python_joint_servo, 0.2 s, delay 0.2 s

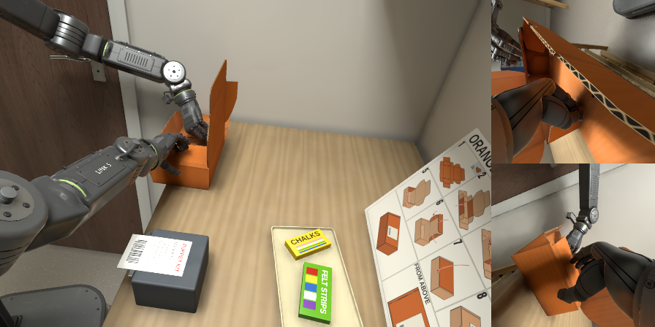R joints 51 31 -92 94 -9 -14 37, 501 41 930, 55 26 -80, 12 92 38, 51, tips 13 8 105, 18 72 105, 3 71 105, -11 71 103, -23 73 92. L joints 36 35 -47 61 92 -47 -130, 595 228 868, 66 -3 -75, 26 95 19, 0, tips 14 -31 104, 18 -41 105, 4 -40 103, -10 -38 101, -23 -40 92. Torso joints 863. Base. Camera 482 -645 1442, 21 77 -60, 97 -21 7
right.servo_j([0.896, 0.537, -1.609, 1.635, -0.157, -0.244, 0.643])
right.gripper.move(0.051)
right.move_thumb(0.013, 0.008, 0.105)
right.move_index(0.018, 0.072, 0.105)
right.move_middle(0.003, 0.071, 0.105)
right.move_ring(-0.011, 0.071, 0.103)
right.move_little(-0.023, 0.073, 0.092)
left.servo_j([0.629, 0.611, -0.816, 1.061, 1.606, -0.829, -2.262])
left.gripper.move(0.000)
left.move_thumb(0.014, -0.031, 0.104)
left.move_index(0.018, -0.041, 0.105)
left.move_middle(0.004, -0.040, 0.103)
left.move_ring(-0.010, -0.038, 0.101)
left.move_little(-0.023, -0.040, 0.092)
torso.move(0.863)
base.move(0.000, 0.000, 0.000)

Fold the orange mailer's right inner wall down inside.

right.servo_j([1.128, 0.398, -1.863, 1.585, 0.135, -0.412, 0.710])
right.gripper.move(0.047)
right.move_index(0.018, 0.064, 0.105)
right.move_middle(0.003, 0.070, 0.105)
left.servo_j([0.635, 0.594, -0.817, 1.020, 1.612, -0.837, -2.286])
left.move_thumb(0.017, -0.063, 0.086)
left.move_index(0.015, -0.022, 0.095)
left.move_middle(0.004, -0.034, 0.100)
left.move_ring(-0.009, -0.036, 0.100)
torso.move(0.862)
